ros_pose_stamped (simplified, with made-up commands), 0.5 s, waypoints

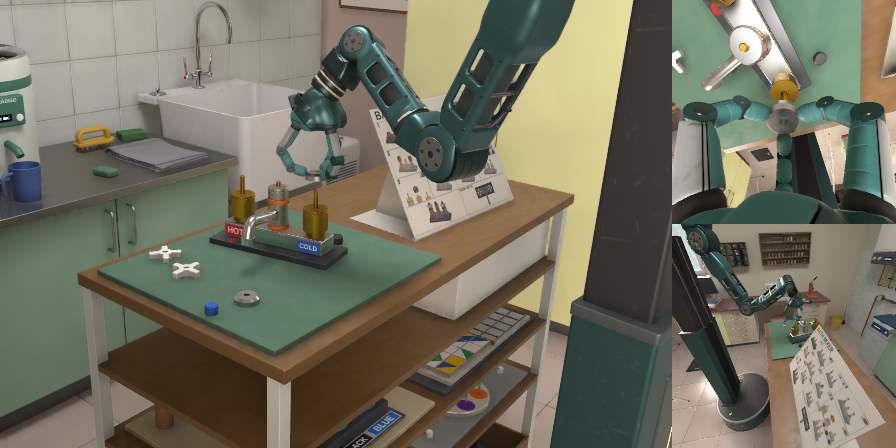R 504 -9 172, 0 0 -100, -69 -73 0, 35, tips 0 -27 136, 22 13 136, -22 13 136. Base. Camera -417 900 568, 65 -68 -35, -71 -70 4
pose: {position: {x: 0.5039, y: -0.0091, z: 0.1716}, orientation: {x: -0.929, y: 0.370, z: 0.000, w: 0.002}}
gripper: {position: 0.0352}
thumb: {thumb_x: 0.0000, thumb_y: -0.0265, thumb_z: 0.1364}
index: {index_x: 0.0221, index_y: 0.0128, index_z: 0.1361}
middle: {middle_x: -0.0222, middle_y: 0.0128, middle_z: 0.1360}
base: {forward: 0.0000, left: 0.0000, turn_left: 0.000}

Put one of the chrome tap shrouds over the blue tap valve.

pose: {position: {x: 0.5040, y: -0.0098, z: 0.1425}, orientation: {x: -0.929, y: 0.370, z: -0.002, w: 0.002}}
gripper: {position: 0.0211}
thumb: {thumb_x: 0.0000, thumb_y: -0.0205, thumb_z: 0.1326}
index: {index_x: 0.0142, index_y: 0.0078, index_z: 0.1317}
middle: {middle_x: -0.0153, middle_y: 0.0088, middle_z: 0.1326}
